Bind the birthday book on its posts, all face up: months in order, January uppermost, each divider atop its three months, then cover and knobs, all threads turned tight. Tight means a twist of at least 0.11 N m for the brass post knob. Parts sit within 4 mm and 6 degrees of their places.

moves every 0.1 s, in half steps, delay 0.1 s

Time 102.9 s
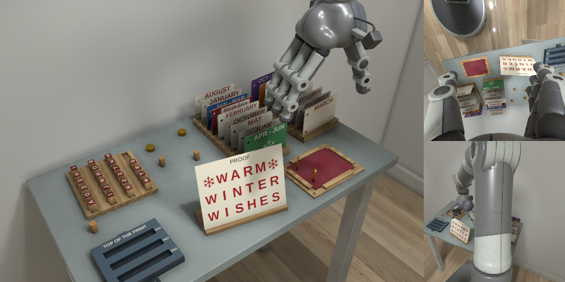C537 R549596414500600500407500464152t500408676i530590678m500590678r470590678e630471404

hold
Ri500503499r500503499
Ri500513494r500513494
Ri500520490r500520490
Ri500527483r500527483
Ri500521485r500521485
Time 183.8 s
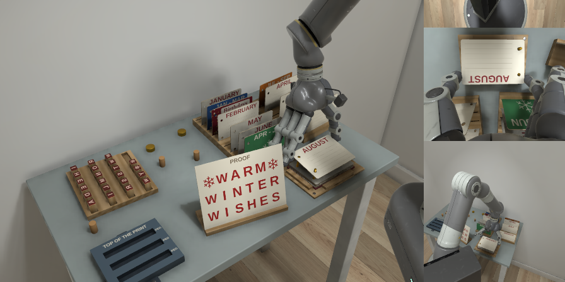C537 R560658456511597479415499447133t500419676i530617663m500575678r470613667e578519408

R500530500t500502500m500497500r500503498
R500522500t500501500m500499500r500501499
Rt500499500m500501500r500499500
R500500500500500500500t500498500m500502500r500499501
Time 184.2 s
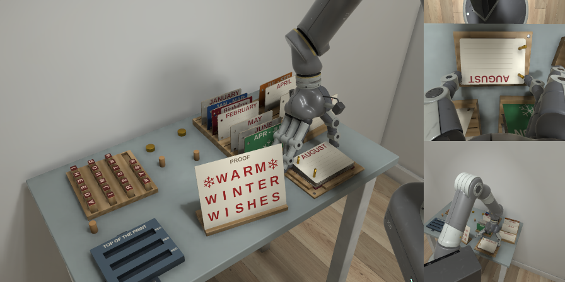C537 R560663456512597479415499447134t500419676i530617663m500575678r470614666e576521411

R500498500t500496500m500503500r500498502
Rt500495500m500504500r500497502
Rt500497500i500504497m500506500r500505496
Rt500499500i500505495r500510492
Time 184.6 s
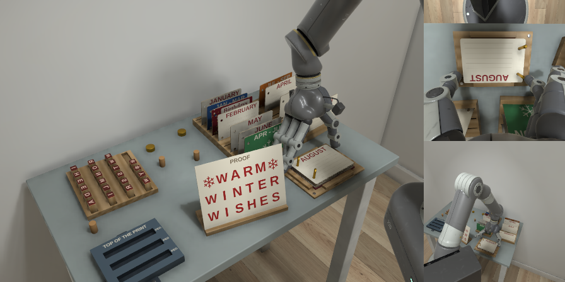C537 R560663456512597479415499447141t500415676i530617663m500579678r470611668e576521411

Rt500501500i500506495
Rr500506495
Rr500505496
Ri500503497r500505496
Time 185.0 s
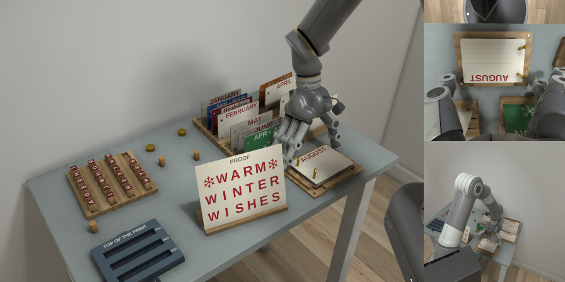C537 R560663456512597479415499447146t500414676i530621660m500583678r470617663e576521411

Ri500502498
Rr500505495
Ri500504497
R500496500r500504497
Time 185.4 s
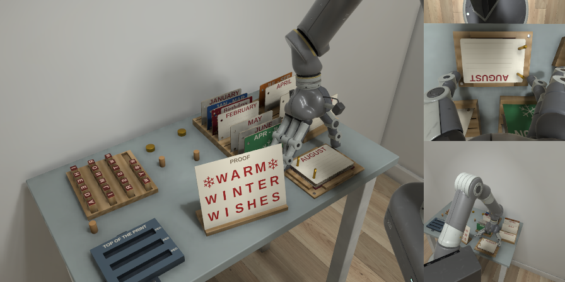C537 R560663456512597479415499447146t500414676i530622659m500583678r470622660e576521411

R502480499503500503500i500502498
R502458499508500506500
R501430498512500511500r500501499
R502410499515500514500
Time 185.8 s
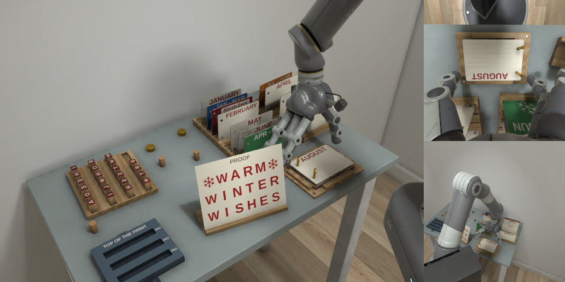C537 R561659456509598482415498447146t500414676i530625657m500583678r470624657e579518407

R502404512517498516500
R501410531517498514500
R501436560509496510500
R499462586504496507500
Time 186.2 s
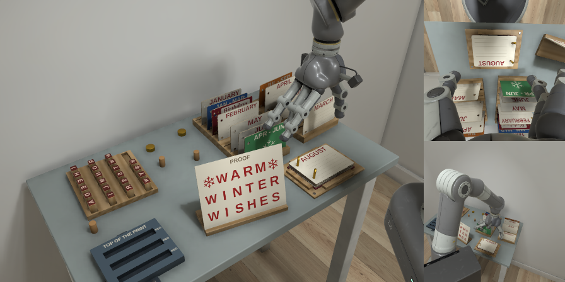C537 R561639460498600495416496446146t500414676i530625657m500583678r470624657e589509390

R499486601501494504500
R498498605499494502500
R498500605499494502500
R500502604501494502500
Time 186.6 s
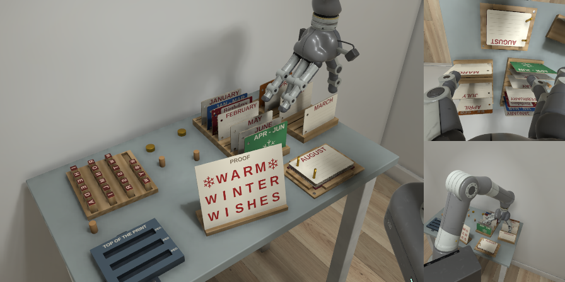C537 R560633480495600496419493442146t500414676i530625657m500583678r470624657e587514402

R499502601501494502500
R497506595501494502500
R494520571
R492532542
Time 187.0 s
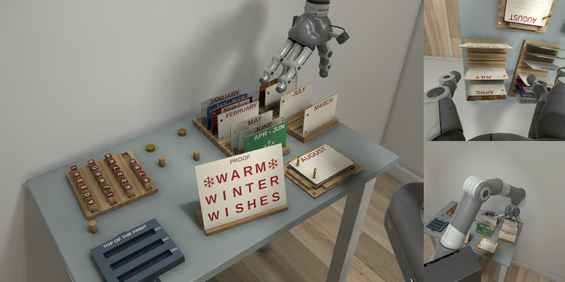C537 R560634502494600494422491438146t500414676i530625657m500583678r470624657e584524419

R493524517502500501500
R495512506
R499504502
R498504501
